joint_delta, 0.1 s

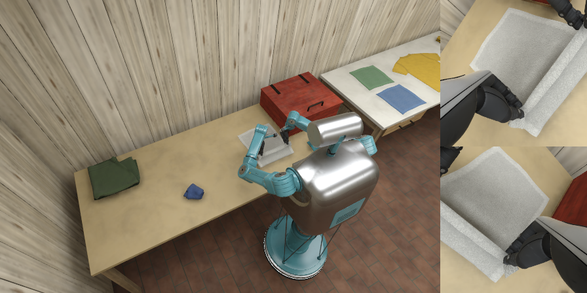R joints 47 15 -40 91 33 -107 42, 472 -119 873, -50 1 -87, 87 -1 -50, 0, tips 14 36 126, 18 51 126, 4 51 125. L joints 53 12 -49 86 38 -103 37, 472 78 874, -49 10 -86, -85 16 50, 0, tips 14 -35 126, 19 -52 126, 5 -49 125. Torso joints 319. Base. Camera -389 737 2299, 57 -24 -78, -44 -90 -4

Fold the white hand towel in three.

R534477500404511519465500t503525491i502486494m501494497 L548488465401543537490500t504475491i500513494m500507496 B500500500
